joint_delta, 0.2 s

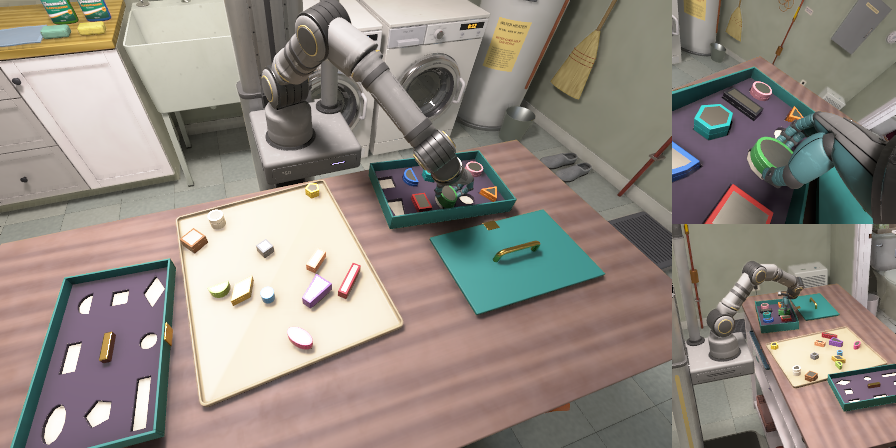R joints -14 38 16 87 36 51 -75, 434 311 908, -23 2 -97, 12 99 0, 35, tips 13 15 105, 20 62 105, 5 62 105. Torso joints 524. Base. Camera 905 -142 1478, -61 21 -76, 31 95 2

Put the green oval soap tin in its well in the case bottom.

R502499502512504483492485t501514498i498493499m500493498 B500500500
